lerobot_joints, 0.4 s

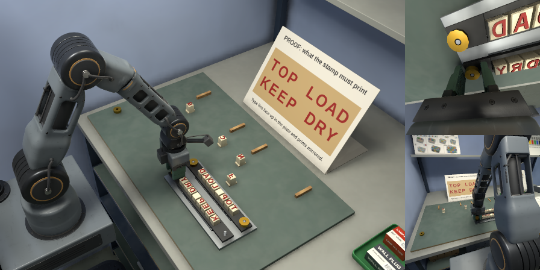R joints 4 21 126 1 32 2, 418 -21 53, 0 1 -100, -11 -99 -1, 34. Torso joints 504. Base. Camera -12 -851 1070, 39 62 -69, 84 -54 0
{"j1.pos": 3.6, "j2.pos": 21.3, "j3.pos": 126.5, "j4.pos": 1.0, "j5.pos": 32.0, "j6.pos": 2.1, "grip.pos": 36, "t1.pos": 504.1, "forward.pos": 0.0, "left.pos": 0.0, "turn_left.pos": 0.0}

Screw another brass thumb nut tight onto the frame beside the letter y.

{"j1.pos": 3.7, "j2.pos": 21.4, "j3.pos": 126.4, "j4.pos": 1.0, "j5.pos": 32.0, "j6.pos": -46.2, "grip.pos": 36, "t1.pos": 504.1, "forward.pos": 0.0, "left.pos": 0.0, "turn_left.pos": 0.0}
